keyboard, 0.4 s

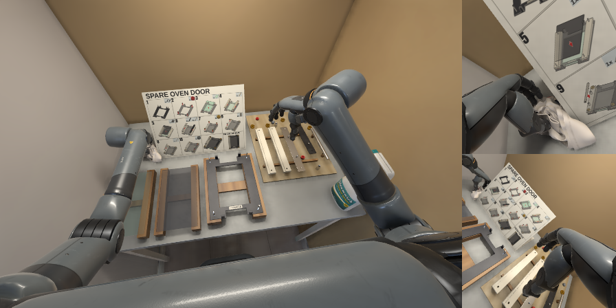R 173 426 410, 0 100 0, -47 0 88, 85, tips 17 -4 123, 28 97 125, 6 97 125, -17 97 121. L -398 666 509, 0 100 0, 22 0 -97, 46, tips 17 -15 123, 26 -79 124, 6 -76 124, -15 -75 121. Base. Camera 674, 0 82 57, 100 0 0

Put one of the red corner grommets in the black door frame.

R> x1 L> r2 s1 x1 thumb 0 -1 0 index 0 1 0
